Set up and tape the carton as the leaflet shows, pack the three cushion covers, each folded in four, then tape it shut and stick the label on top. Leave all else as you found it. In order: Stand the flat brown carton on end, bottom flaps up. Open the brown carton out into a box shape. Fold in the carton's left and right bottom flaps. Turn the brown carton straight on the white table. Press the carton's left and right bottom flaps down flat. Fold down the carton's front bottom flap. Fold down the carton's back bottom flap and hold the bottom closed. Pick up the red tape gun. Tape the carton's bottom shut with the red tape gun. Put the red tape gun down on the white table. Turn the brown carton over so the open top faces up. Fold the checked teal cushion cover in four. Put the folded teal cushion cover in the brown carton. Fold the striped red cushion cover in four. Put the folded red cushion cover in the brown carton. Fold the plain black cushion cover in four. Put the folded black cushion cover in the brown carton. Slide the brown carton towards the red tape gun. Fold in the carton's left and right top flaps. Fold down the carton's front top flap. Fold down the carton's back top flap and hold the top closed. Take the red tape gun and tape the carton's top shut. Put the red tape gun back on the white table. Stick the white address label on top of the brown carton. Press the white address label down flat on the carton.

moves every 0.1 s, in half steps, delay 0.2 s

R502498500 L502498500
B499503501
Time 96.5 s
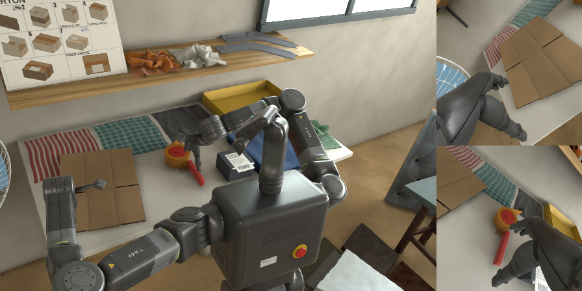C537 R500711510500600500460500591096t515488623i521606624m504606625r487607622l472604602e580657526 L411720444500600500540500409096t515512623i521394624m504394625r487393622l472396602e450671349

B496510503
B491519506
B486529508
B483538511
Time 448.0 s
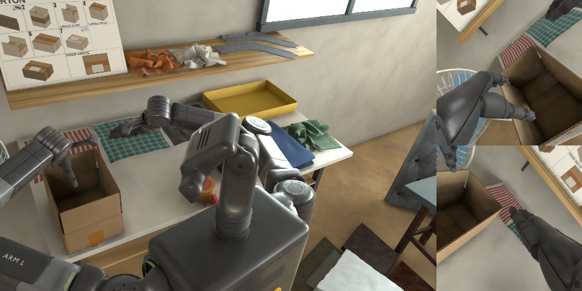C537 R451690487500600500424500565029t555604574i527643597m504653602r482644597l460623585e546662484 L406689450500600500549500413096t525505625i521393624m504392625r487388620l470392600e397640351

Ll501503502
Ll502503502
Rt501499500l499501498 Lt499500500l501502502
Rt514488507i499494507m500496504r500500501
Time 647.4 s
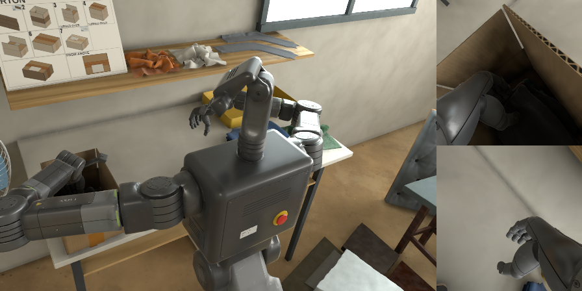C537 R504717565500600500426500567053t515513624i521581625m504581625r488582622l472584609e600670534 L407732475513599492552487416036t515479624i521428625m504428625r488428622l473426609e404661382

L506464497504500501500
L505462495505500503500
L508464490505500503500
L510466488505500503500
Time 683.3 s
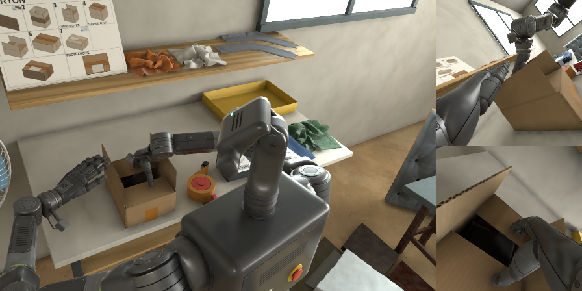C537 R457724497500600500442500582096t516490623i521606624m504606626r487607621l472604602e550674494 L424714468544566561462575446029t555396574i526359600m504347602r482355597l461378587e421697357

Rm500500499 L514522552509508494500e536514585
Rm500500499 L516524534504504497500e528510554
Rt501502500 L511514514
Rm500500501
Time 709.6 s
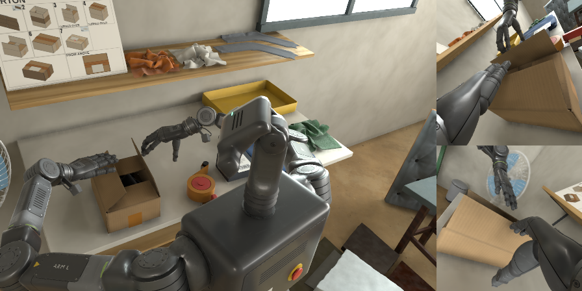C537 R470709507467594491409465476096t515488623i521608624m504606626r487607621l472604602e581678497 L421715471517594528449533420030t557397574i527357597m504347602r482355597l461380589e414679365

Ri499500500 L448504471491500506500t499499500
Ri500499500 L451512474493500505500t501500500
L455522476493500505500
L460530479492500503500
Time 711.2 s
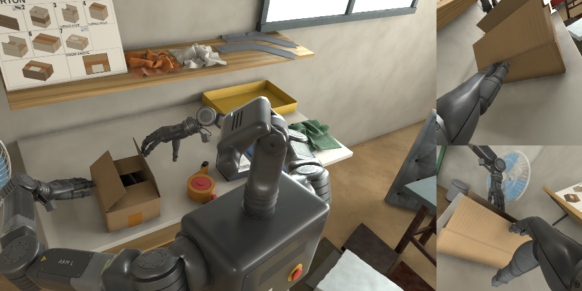C537 R470709507467594491409465476096t515488623i520600626m504606626r487607621l472604602e581678497 L402736463508599513446516417031t556396574i527354593m504347602r482355597l460379588e416681371

Ri501505498 L508514501l500501501
Ri501505498 L509518503i501506507l500498497
Ri501505498 L511522502
R493500497i500505498
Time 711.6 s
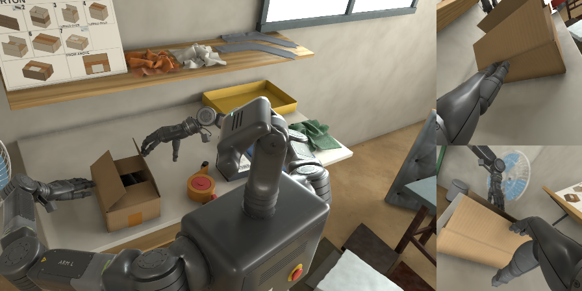C537 R470709507467594491409466476096t515488623i521603625m504607626r487607621l472604602e581678497 L402737463509599515447517417032t556396574i527352591m504347602r482355597l461381589e417682371

R484502493i500505498 L508516501i501507509
R480502489i500504499 Li502508511
R480502489i500505498e484494503 Li502509512
R482506489i500504499 Li502512514
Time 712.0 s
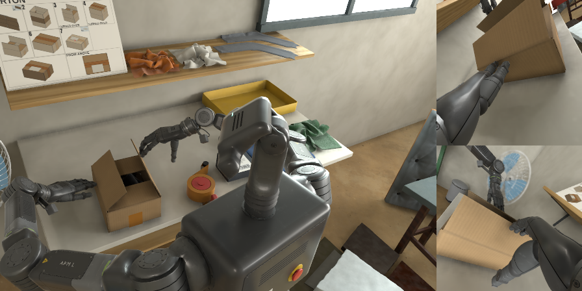C537 R468710506467594491409466476096t515488623i521604624m504607626r487607621l472604602e579679497 L402738463510598516447519417033t556396574i526350589m504347602r482355597l461379588e417683371

R482508489i500504499 Li502513515
R481510487 Li501514515
R481512487i500503499 Li502513515
R482514489i501503499 Li502514515
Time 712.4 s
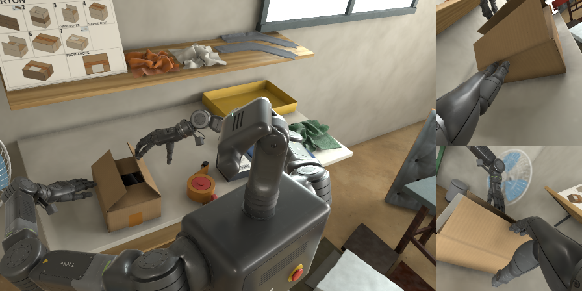C537 R464711504466594491409465476096t515488623i521602625m504606626r487607621l472604602e576679497 L403738464510598516447519417032t556396574i527352591m504347602r482355597l461379588e417683371

R482516489i501502499m500501499 Li502515516
R484518491m500502499 Li502517517
R486520490i501501499 Li501518518
R488522490i501501500
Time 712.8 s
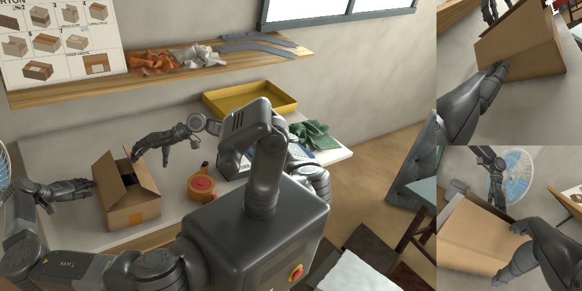C537 R461714502466594491409465476096t515488623i521602625m504605625r487607621l472604602e573681496 L403737464511598517447520417032t556396574i527353592m504347602r482355597l461379588e417683371

R488522492i501499501m500503500 Li501519518
R493516493i500497501
Ri500501500 Li501520518
Ri500504499 Li501520518
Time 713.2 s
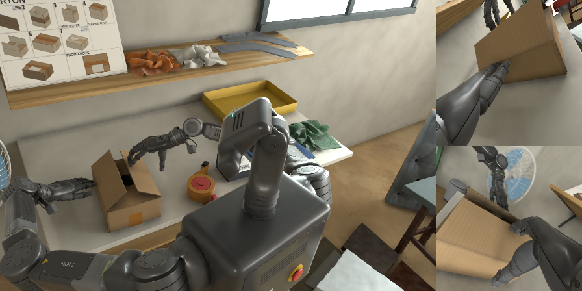C537 R459718501466594491409465476096t515488623i521601625m503605625r487607621l472604602e571682495 L403737464511598517447520417031t556396574i527354593m504347602r482355597l461379588e417683371

R500504498m501504500 Li502521518
Li502520518l500501501
R495510497 Li502520518l499498497
R493518495
R491524494m501503500 Li502521518
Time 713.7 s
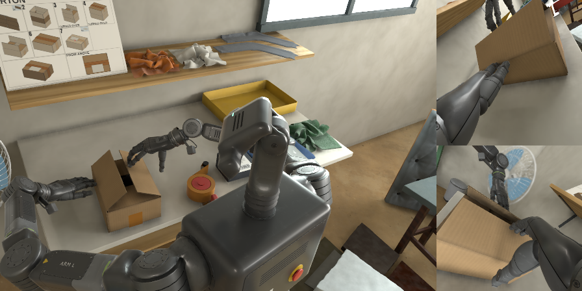C537 R459718501466594491409465476096t515488623i522605624m504606625r487607621l472604602e571682495 L403737464511598517447521417031t556396574i527355594m504347602r482355597l461380589e417683371

R493526495 Li502521519
R495526495
R495524497 Li501522519l500498497
R498526498 Li501523520
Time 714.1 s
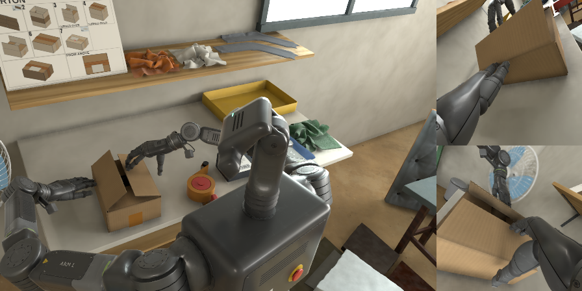C537 R457722500466594491409465476096t515488623i522605624m504608625r487607621l472604602e570684495 L403737464511598517448521417031t556396574i527355594m504347602r482355597l460379588e417683371

R500526498m501500501 Li501524520
R500520498m501499501
Ri499500500m501498501 Li501524520
Rm500497501 Li501525520
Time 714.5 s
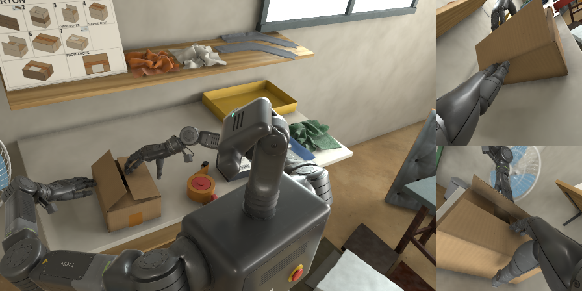C537 R457726500466593491410464476096t515488623i521606624m504610625r487607621l472604602e569687494 L403737464511598517448521417031t556396574i527355595m504347602r482355597l461380588e417683371

Li501525521
Ri500499500m500496500
L495514495487504508500
Rm500495500 L487504494487506508500i501525520
L484486493491504508500
L490466488497502505500
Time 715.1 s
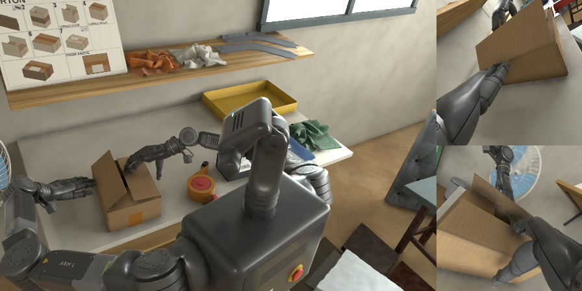C537 R456727499465593491410464476096t515488623i521606624m504609625r487607621l472604602e569687493 L403736465512598517447521418030t556396574i527356597m504347602r482355597l461380588e417683372

Rm500495502 L509440492506498499500i499493495e482478469
Ri500499500m500495502 L527440491509496496500i499483488e482484455
L541448491511494494500i499484488
Ri500501500m500495501 L549454491511494492500i499491492
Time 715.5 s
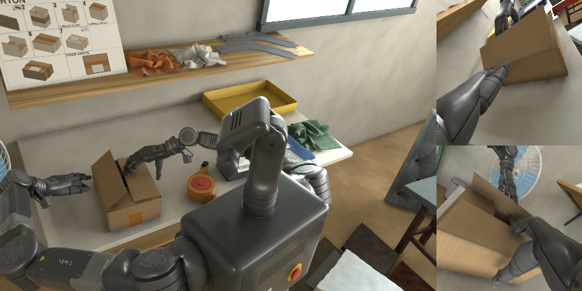C537 R456727500466594491410465476096t515488623i521606624m504607625r487607621l472604602e569687493 L402728463511598518447521418022t556396574i527373611m504347602r482355597l461380588e414679366

Ri500501500 L553460492509496494500i500493493
L556468494509496494500
L560480497509498494500
Rm500495501 L565492498509498494500
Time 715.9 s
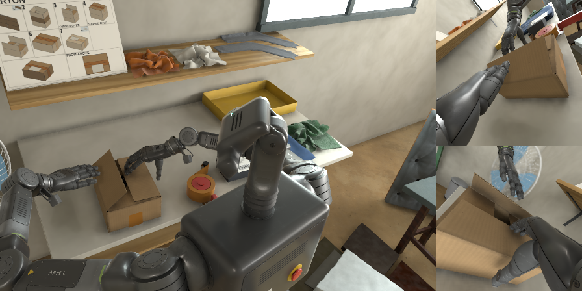C537 R456727500466594491410465476096t515488623i521606624m504607625r487607621l472604602e569687493 L412719462515596526451530418029t556396574i527358599m504347602r482355597l461379588e412679356

L567500498507500495500i500499499
L565506500507500495500e501508486
Rm500494501 L553508503506500497500i500499499
L539508503504500497500i500499499
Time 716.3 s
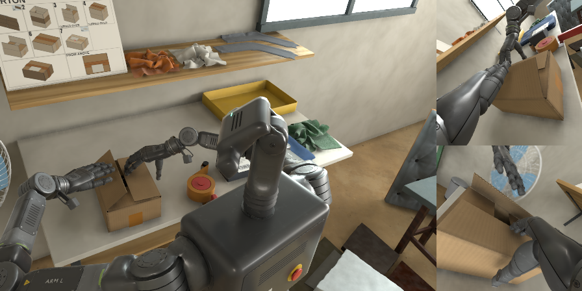C537 R456727500466594491410465476096t515488623i521606624m504607625r487607621l472604602e569687493 L426718462518593531453536420030t556396574i527356596m504347602r482355597l461379588e413681352

L529512503504500497500
L523518502504502497500
L521520504
L519520507502500500500
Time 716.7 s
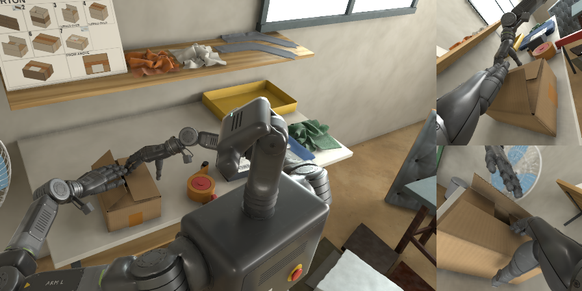C537 R456727500466594491410465476096t515488623i521606624m504607625r487607621l472604602e569687493 L434721462520592534454540421031t556396574i527355595m504347602r482355597l461379588e413684351

Rm500494500 L519520507
L519520507l500501501
L518522507t499500500l499498497
Rm500495501 L515524505
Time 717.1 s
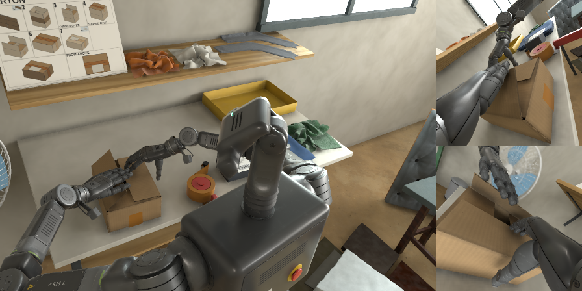C537 R456727500466594491410465476096t515488623i521606624m504606625r487607621l472604602e569687493 L438725464521591535454541421031t556396574i527355595m504347602r482355597l461379588e415686353

L513526504t501500500
L509528504502500500500t502501501
L507530505r500501501
L506530501t499500501l500498497
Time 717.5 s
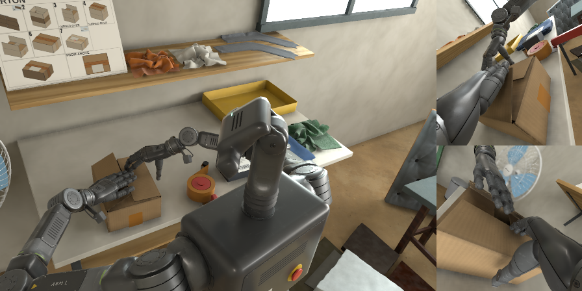C537 R456727500466594491410465476096t515488623i521606624m504606625r487607621l472604602e569687493 L440730465521591535454541421030t556396574i527355595m504347602r482355597l460379588e416690354

L504528499r500501502
Rm500495502 L502528500502500500500r500500501l500498497
L502520500t499500501l500498497
Ll500498497
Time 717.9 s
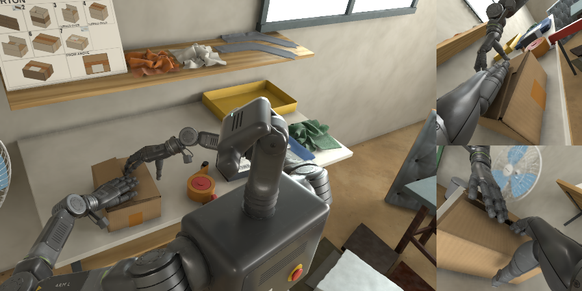C537 R456727500466594491410465476096t515488623i521606624m504606625r487607621l472604602e569687493 L442736466521591536454542422030t556396574i527355595m504347602r482355597l460379588e418692355

L500502498t499500501r500500499l499498497
Lt501501501
Lt499500501r500501501l499499496
R506488501m500496500 L500502498r500500501
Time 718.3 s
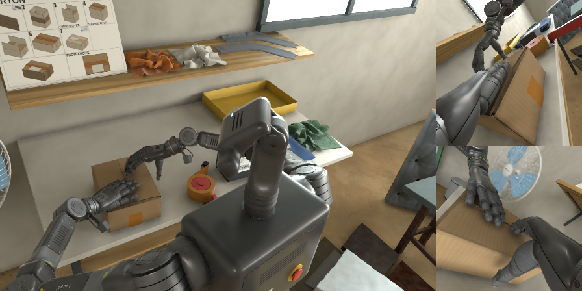C537 R456727500466594491410465476096t515488623i521606624m504606626r487607621l472604602e569687493 L442738466521590537454543422030t556396574i527355595m504347602r483355597l461378586e419694355

R509470503 L500504498t499500501l500500498
R525454502501500494500e519464515 Lr500501500l500500501
R544450498504498489500m500503499 L500504498r500501500l500499501
R561458487507496481500m500504499 Lr499500500l500500502
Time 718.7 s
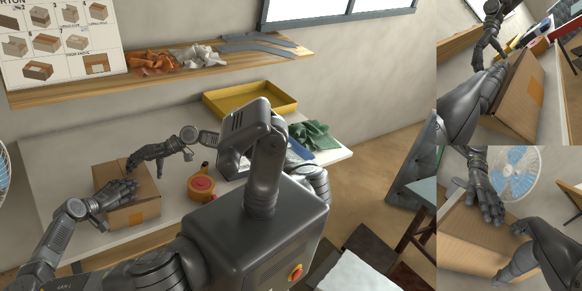C537 R458723500467594491409466476096t515488623i521606624m504602626r487607621l472604602e571684495 L442738466522590537454543422031t556396574i527355595m504345601r482354596l460377583e419695354

R568476471507496472500 Lr500501502
R569484463508496468500 L500504498t501501501m500502502r500502503
R568490459508494466500 Lr500503503
R568492459508494466500 Lm500503503
